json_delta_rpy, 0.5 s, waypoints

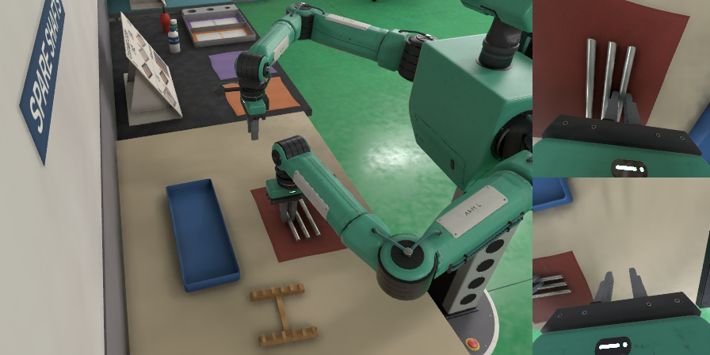R 578 -268 109, 0 0 -100, -1 -100 0, 30. L 556 1 13, 0 1 -100, 100 0 0, 11. Base. Camera 845 779 847, -22 -73 -65, -96 28 0

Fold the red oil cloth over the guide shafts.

{"right": {"position": {"x": 0.0, "y": 0.1, "z": 0.0}, "rotation": {"roll": -0.1, "pitch": 0.0, "yaw": 0.0}}, "left": {"position": {"x": -0.1, "y": -0.1, "z": -0.9}, "rotation": {"roll": 0.1, "pitch": 0.1, "yaw": 0.0}, "grip": 0.24}, "base": {"forward": 0.0, "left": -0.1, "turn_left": 0.0}}
